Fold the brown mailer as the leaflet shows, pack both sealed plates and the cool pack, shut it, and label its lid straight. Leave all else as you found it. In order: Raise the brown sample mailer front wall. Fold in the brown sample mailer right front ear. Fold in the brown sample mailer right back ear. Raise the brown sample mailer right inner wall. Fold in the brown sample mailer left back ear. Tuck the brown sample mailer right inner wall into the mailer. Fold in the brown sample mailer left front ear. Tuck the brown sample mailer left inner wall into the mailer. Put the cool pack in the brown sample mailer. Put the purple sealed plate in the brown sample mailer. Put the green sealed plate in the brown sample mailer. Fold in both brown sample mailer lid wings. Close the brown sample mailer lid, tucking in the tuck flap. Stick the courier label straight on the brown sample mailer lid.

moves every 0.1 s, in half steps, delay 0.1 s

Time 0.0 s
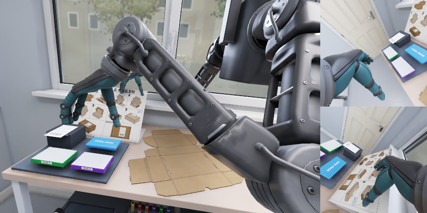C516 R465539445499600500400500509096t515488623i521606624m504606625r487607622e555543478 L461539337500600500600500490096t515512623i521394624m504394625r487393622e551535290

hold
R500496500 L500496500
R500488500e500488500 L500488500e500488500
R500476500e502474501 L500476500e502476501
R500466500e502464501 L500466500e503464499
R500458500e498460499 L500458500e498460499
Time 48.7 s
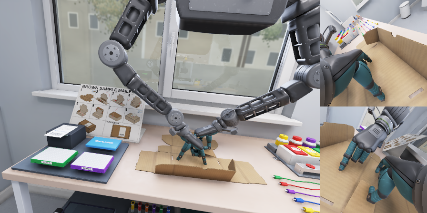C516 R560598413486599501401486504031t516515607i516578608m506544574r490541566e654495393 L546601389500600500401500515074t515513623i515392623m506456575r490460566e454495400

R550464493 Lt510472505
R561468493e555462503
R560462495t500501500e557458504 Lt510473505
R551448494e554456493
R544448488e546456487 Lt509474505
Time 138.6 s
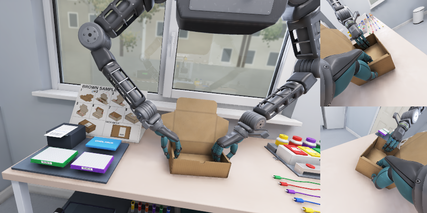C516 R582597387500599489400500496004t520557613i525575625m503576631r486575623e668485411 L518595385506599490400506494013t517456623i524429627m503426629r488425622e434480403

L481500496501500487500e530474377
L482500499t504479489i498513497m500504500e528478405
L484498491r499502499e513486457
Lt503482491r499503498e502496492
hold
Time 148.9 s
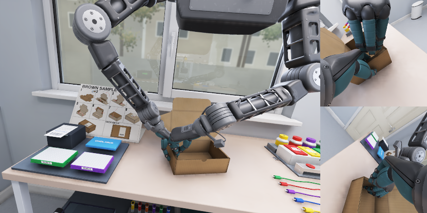C516 R526581374499594534401494514000t511544623i522544623m503552626r487548622e630501379 L518597384498599489400497494004t519446620i524426627m503427629r486425620e445476373

Rt505511495i499497498m500495497
Rt505506498i499499499m500496498
Rt504502500i500502501m500497499
Rt504501500
R498502499m500497499
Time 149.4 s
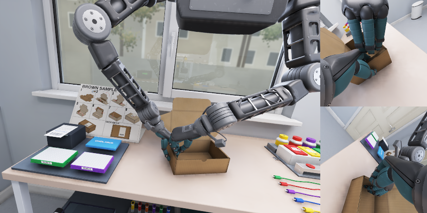C516 R526581374499594534401494514000t511543623i521547624m504552626r487551622e630500379 L518597384498599489400497494004t519446620i524426627m503427629r487426621e445476373

Rt503501499i501501500m500498499
R498502499i501502500
Rt503501500
Rt503502499
Rm501498499
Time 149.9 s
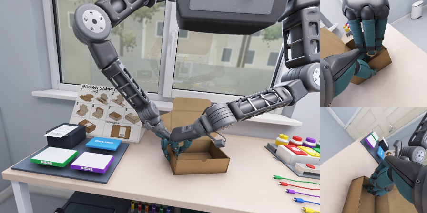C516 R526581374499594534401494514000t511542623i521546624m504552626r487551622e630501379 L518597384498599489400497494004t519446620i524426627m503427629r487426621e445476373

Ri501504501
hold
R500504500
R502510501
R502512501i501505501
R504514500t502502499
R503514499
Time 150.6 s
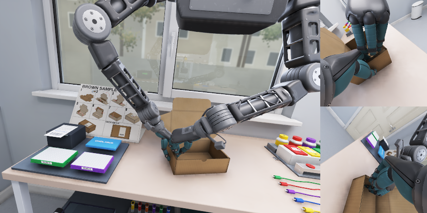C516 R526583374499594534401494514000t511541623i521545624m504551626r487551622e630501379 L518597384498599489400497494004t519446620i524426627m503427629r487426621e445476373

R504516500m500498499
R503516499i502506502m500498499
R504520500t502502499i502507502
R504518500
R506522501
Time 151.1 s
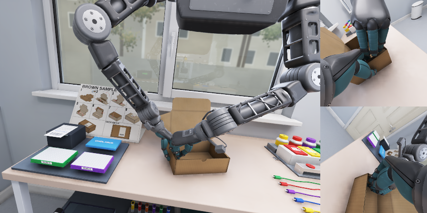C516 R527585374498594535401493514000t511540623i522544624m504549624r487551622e629501379 L518597384498599489400497494004t519446620i524426627m503427629r487426621e445476373

R507524499t502503499
Ri502506502
R506518501t502503499
Rm500503502
Ri501505501
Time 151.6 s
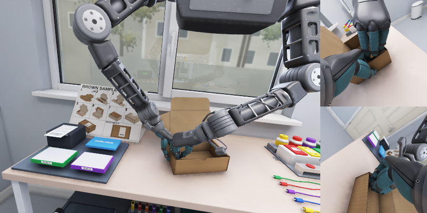C516 R527586374498594535401492514000t512539623i522546624m504548623r487551622e629501379 L518597384497599489400497494005t519446620i524426627m503427629r487426621e445476373

R503502499t501500500i501507502m499505502r500502500 L498504499t501494497i499508499m500502500
R498476499t501490501i502515503m499510502r500507500 L497500501t501500500i500501500m500501500
R494444499497500498500t501480501i502526503m499521502r500517500 L497498501t500502500i500498500m500498500r500498500
R498420499496506500500t501478501i502524501m500522501r500519500 L500498500t500504500i500496499m500496499r500495500
R519428506492514502500t501486500i500521498m501515500e540486490 L503484499t498520502i499492499m500492498r500489500
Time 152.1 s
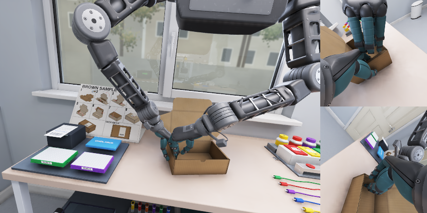C516 R526578374499594533401494515021t513527624i524562628m503562626r487562622e632500378 L517597384497599489400496495008t519448621i524425627m503425630r487425621e445476372

R544454515488524505500i498510498m501508500r500510500e552482497 L503456499t497534503i498483498m501485496r500479500
R561476527486530508500t501499500i498504499r500505500 L501428503t497541504i498476499m501478497r500478501
R565482527484532507500i498500500m500502500 L502412501t498544502i498479499m501479499r500483500
R567484528484532507500t501501501i499499500 L503414499499496497500t499533499m501482499r500491500
R565484527484532507500 L505428498498486492500t499521498i499494498r500493499e470452492
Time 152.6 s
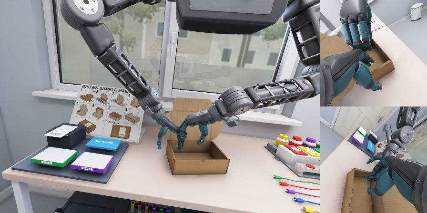C516 R540568378500598521408492539043t514517624i522576626m504574626r487575622e646495376 L518581384497599489400497494084t516498626i522397625m504400626r487399622e442467366

R566486525484532507500 L509452500494472485500i499497499e463468516
R565484527484532507500 L512474500493460480500e463486534
R567484528484532507500t501501500i499499500 L504488500488454480500
R567484528484530507500 L489496503486452483500t500501500
R565484527484530507500 L466502508485450489500
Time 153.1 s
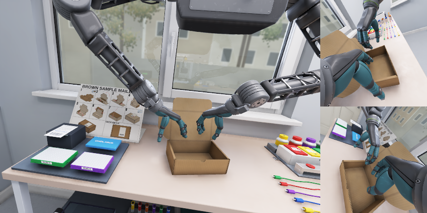C516 R558563385497600506424494565042t515518625i521575626m504575626r487575622e661486376 L520571384516597483408509462096t515512623i521394624m504393625r487393621e432459370

R565486527484532507500t500501500 L444508510486448497500
R566486525484532507500e549456511 L424510513487448502500
R569484525485532506500e547454515 L413510516490450506500e473476536
R569484529487532507500 L404512520492452510500e473480544
R566484525484532507500 L400512520496456511500e476484546
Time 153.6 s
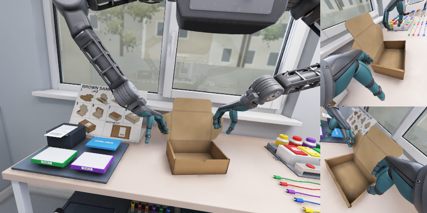C516 R575559392490599494447500585040t515519625i521574626m504575626r487575622e675474379 L501573387524595483436502423096t515512623i521394624m504393625r487393621e422455386

R566484525484530507500 L398510519499462513500e478480543
R566484525484530507500 L399506521501466514500e483480534
R566486525484530507500 L399504521502468517500e485480531
R563486523485530506500 L400500520504470518500e486480529
R547490519490522506500 L400496520505472516500e489480524
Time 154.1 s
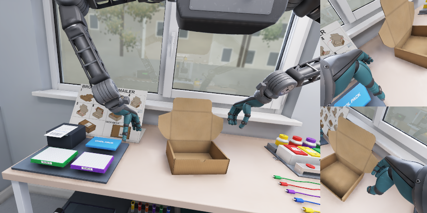C516 R593554399480597483473511596040t515519625i521574626m504575626r487575622e686459383 L473574393516598490466496406096t515512623i521394624m504393625r487393621e416450397

R520496509 L400492520506474517500e488476525
R503500502500502500500 L400494520508476518500e492484523
L404502520508478518500e496492511
L428520515507482513500e503508495
L464546507505490507500e514532476
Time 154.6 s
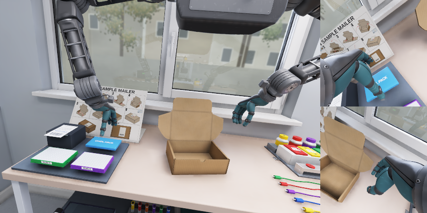C516 R597553400477596482479513597040t515519625i521574626m504575626r487575622e689453385 L446574398502600498488499401096t515512623i521394624m504393625r487393621e414445403

L492548502e515536477
L502526501
hold
L498500499
hold
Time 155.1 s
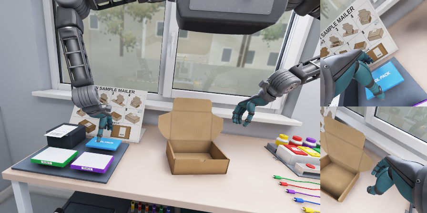C516 R597553400477596482479513597040t515519625i521574626m504575626r487575622e689453385 L443581399500600500491500400096t515512623i521394624m504393625r487393621e416451399

hold
hold
L502500501
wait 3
L497522496
L494544494499498502500
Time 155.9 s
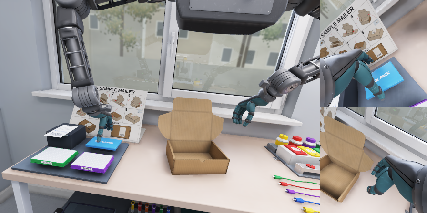C516 R597553400477596482479513597040t515519625i521574626m504575626r487575622e689453385 L443581399500600500491500400096t515512623i521394624m504393625r487393621e416451399

L497552494
L497546498
L498528499
hold
hold
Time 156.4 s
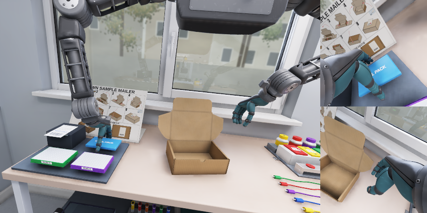C516 R597553400477596482479513597040t515519625i521574626m504575626r487575622e689453385 L442592398500600500491500400096t515512623i521394624m504393625r487393621e421459394

hold
Lt500493502i500505502m500506500r500507500
Lt500486502i500512502m500512500r500513500
Li500511501m500512500r500512500
Lt500490500i500511500m500512500r500512500
Lt500496500i500496499m500512500r500506500
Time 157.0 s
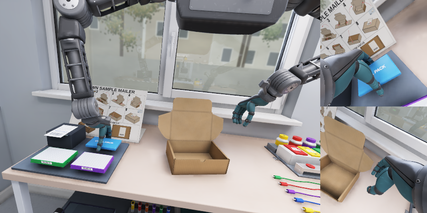C516 R597553400477596482479513597040t515519625i521574626m504575626r487575622e689453385 L442592398500600500491500400083t515502625i521405626m504403625r487404621e421459394

Lt500499501i500501501m500501500r500502500
Lt499490502i500505501m500500499r500502500
Lt499479502i500513501m500500499r500501500
Lm500503500r500502500
Li500510501m500506501r501504501
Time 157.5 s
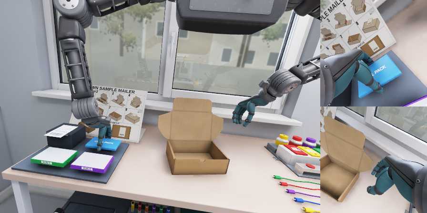C516 R597553400477596482479513597040t515519625i521574626m504575626r487575622e689453385 L442592398500600500491500400077t515499626i521407626m504407625r487407621e421459394

Li500512500m500507500
hold
Lr500504500
L500500500
hold
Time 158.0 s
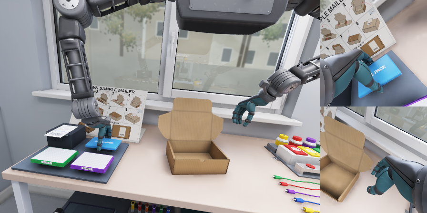C516 R597553400477596482479513597040t515519625i521574626m504575626r487575622e689453385 L442592398500600500491500400076t515499626i521408626m504408625r488408622e421459394

hold
L500470500
L502440501
L507420499
L528416495501498498500
L567434487501494498500
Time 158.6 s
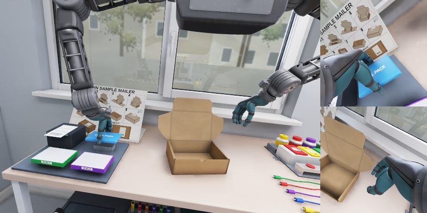C516 R597553400477596482479513597040t515519625i521574626m504575626r487575622e689453385 L443581398499600500492500400076t515499626i521408626m504408625r487408622e416451398

L602460481500490500500
L625482478500488500500
L629494478500488500500
L629498478501488498500
L629498478501488498500
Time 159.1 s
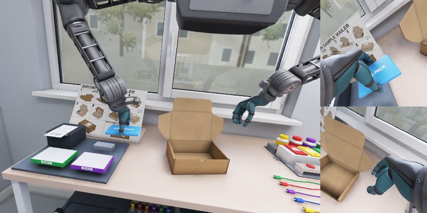C516 R597553400477596482479513597040t515519625i521574626m504575626r487575622e689453385 L469571394499600500500500400076t515499626i521408626m504408625r487408622e419452391

L627496477500488500500
L626496479498488499500t498483500i499510501e569558438
L626498479498488499500e576558442
L627500482500488500500e588556441
L629506487500490500500t500481500i500512500m501507500
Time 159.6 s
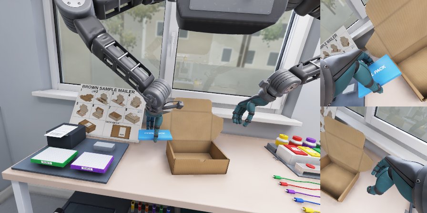C516 R597553400477596482479513597040t515519625i521574626m504575626r487575622e689453385 L504571388500600499512499401075t514499626i521408626m504408625r487408622e436467374

L629512499
L625518510498498499500
L619520516
L599518516
L576514512
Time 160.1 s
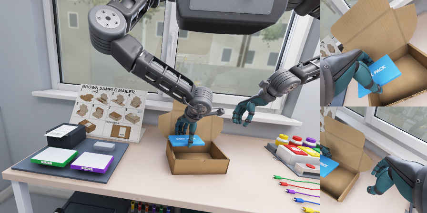C516 R597553400477596482479513597040t515519625i521574626m504575626r487575622e689453385 L539575388500600499517499401075t514499625i521409626m505409625r487408622e463481364

L538508505
L512502502
hold
hold
L497522496501504498500e499510513
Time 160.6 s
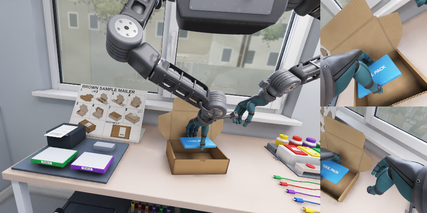C516 R597553400477596482479513597040t515519625i521574626m504575626r487575622e689453385 L549577390500600499516499401075t514499625i521409626m505409625r487408622e473485363

L496544491500510500500
L495560493
L500564496t502480501i499510501m499505500
L501564498
L501560498
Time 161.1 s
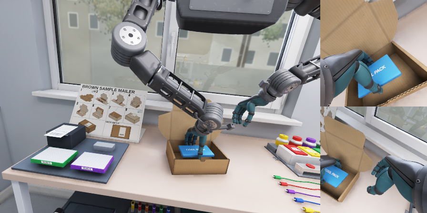C516 R597553400477596482479513597040t515519625i521574626m504575626r487575622e689453385 L548589389500600500512500401075t514499625i521409626m505409625r487408622e476489367

L498546499
L500530500t499481500i500512500m501506500r501504500
L500514500
hold
hold
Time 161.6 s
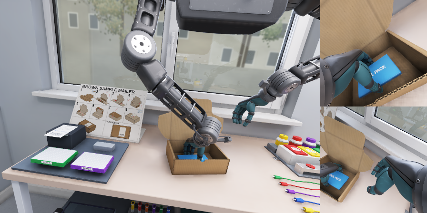C516 R597553400477596482479513597040t515519625i521574626m504575626r487575622e689453385 L548599389500600500512500401075t515499626i521409626m504408625r488409621e482492371

L500502500t499486501i500508501m500504500r500503500
Lt500495500i500503500m500501500r500501500
Lt500501500i500499500m500499500r500499500
Lt500503500i500497500m500496500r500496500
Lt500504500i500495500m500494500r500495500
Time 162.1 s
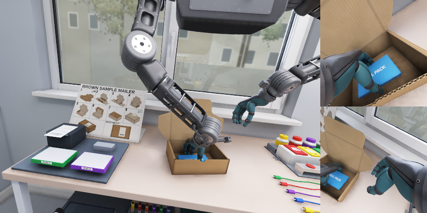C516 R597553400477596482479513597040t515519625i521574626m504575626r487575622e689453385 L548599389500600500512500401078t515501625i521408626m504408625r488408621e482492371

Lt500508499i500494501m500488500r500491500
Lt500506499i500495500m500487500r500492500
Li500494499m500488499r500494500
Lm500492499r500497500
Lm500496500
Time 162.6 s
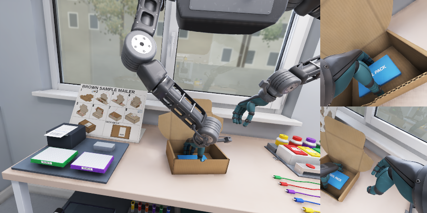C516 R597553400477596482479513597040t515519625i521574626m504575626r487575622e689453385 L548599389500600500512500401096t515509624i521399626m504394625r487397622e482492371

L500494500m500503501
L500470500m500505501
L500442500m500505500e465484485
L500424500e457478483
L497418501
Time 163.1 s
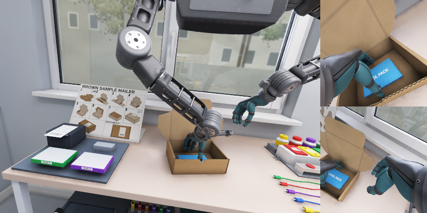C516 R597553400477596482479513597040t515519625i521574626m504575626r487575622e689453385 L548591389500600499512499401096t515509624i521398625m504396625r487397622e478490369

L486414497500502500500
L463420493
L424448485502504501500
L389478477503508499500e400458515
L373494473503508499500e394456530
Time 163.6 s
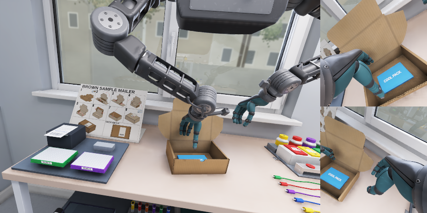C516 R597553400477596482479513597040t515519625i521574626m504575626r487575622e689453385 L537573386500600499510499400096t515509624i521398625m504397625r487397622e462481364

L370496474502508501500
L372498470500508500500
L371498472500508500500
L371498472500508500500
L371500472500508500500
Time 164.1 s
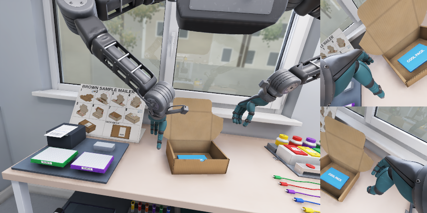C516 R597553400477596482479513597040t515519625i521574626m504575626r487575622e689453385 L502572379500600500502500400096t515509624i521398625m504397625r487397622e437467373

L371500469500508500500
L371498472502508501500e455464548
L372498470499508502500e463476555
L373502473499508502500e470478545
L376510472499506502500e483482527
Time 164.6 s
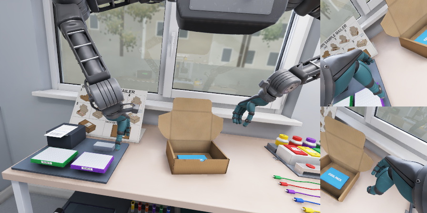C516 R597553400477596482479513597040t515519625i521574626m504575626r487575622e689453385 L467571371500600499494499400096t515509624i521398625m504397625r487397622e423456385

L386520471500506500500
L426542484
L469556494
L497540498499500502500
hold
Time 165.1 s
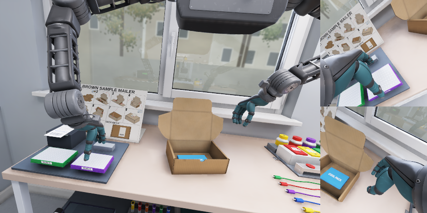C516 R597553400477596482479513597040t515519625i521574626m504575626r487575622e689453385 L447580366501600500490500400096t515509624i521398625m504397625r487397622e423458387

L497500501
hold
L500504500t500504499i500497499m500497500r500497500
L494524499
L488544500t500503499i500497499r500497500
